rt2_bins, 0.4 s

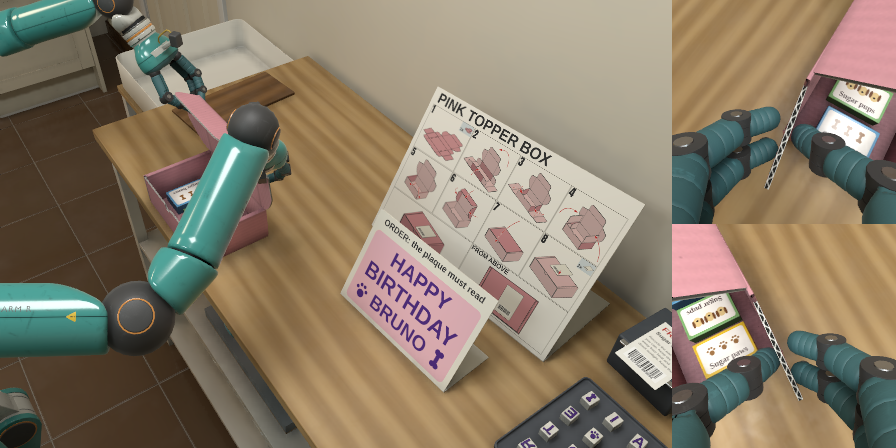R 631 -135 186, 28 52 -81, 90 -43 4, 5, tips 0 -11 146, 12 11 147, -12 12 147. L 627 136 184, 31 -50 -81, -88 -48 -5, 7, tips 0 14 145, 12 -11 147, -12 -11 147. Base. Camera 240 -939 912, 41 60 -69, 83 -56 0

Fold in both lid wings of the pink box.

0 114 136 127 134 126 41 255 128 138 123 128 120 124 128 118 123 115 120 127 122 125 204 253 128 125 126 128 132 126 128 131 126 128 128 128
